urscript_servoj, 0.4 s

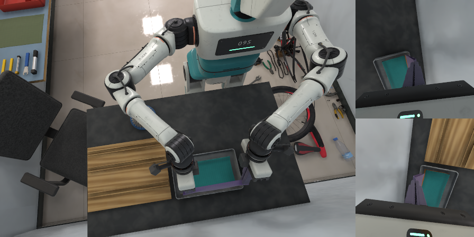R joints 101 49 -88 85 -97 79 -53, 623 -292 179, 43 3 -90, -90 0 -43, 2. L joints 111 -9 -108 52 -80 71 -31, 624 -79 178, 42 -5 -90, 90 -2 43, 2. Torso joints 370. Base. Camera 604 -306 939, -32 2 -95, 15 99 -3
servoj([1.7602, 0.8513, -1.5412, 1.4825, -1.6958, 1.3759, -0.9308]) # right
rq_move(250) # right
servoj([1.9411, -0.1504, -1.8931, 0.9134, -1.4043, 1.2380, -0.5446]) # left
rq_move(250) # left
set_torso([0.370])
set_base([0.000, 0.000, 0.0000])

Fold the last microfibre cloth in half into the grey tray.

servoj([1.7527, 0.8878, -1.5363, 1.4946, -1.7065, 1.3536, -0.9465]) # right
rq_move(255) # right
servoj([1.9329, -0.2008, -1.8992, 0.8622, -1.4170, 1.2377, -0.5378]) # left
rq_move(252) # left
set_base([0.000, 0.000, 0.0001])
